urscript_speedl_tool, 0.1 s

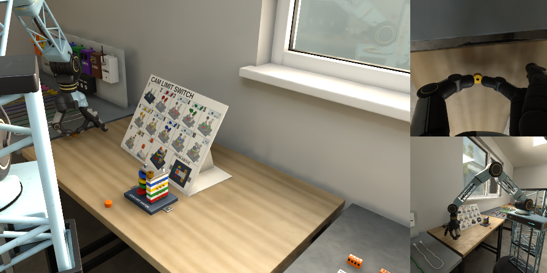R -492 605 1271, 0 100 0, 78 0 62, 13, tips 0 -21 158, 30 106 171, 0 15 160, -30 111 168. Camera 636, 1 43 90, 100 -3 0

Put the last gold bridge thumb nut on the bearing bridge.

speedl(in_tool([-0.181, 0.002, -0.071, -0.01, 0.00, -1.21]), a=5)
rq_move(255)
set_thumb([0.000, 0.000, 0.000])
set_index([0.000, -0.024, 0.014])
set_middle([0.000, 0.000, 0.000])
set_ring([0.000, -0.019, 0.012])
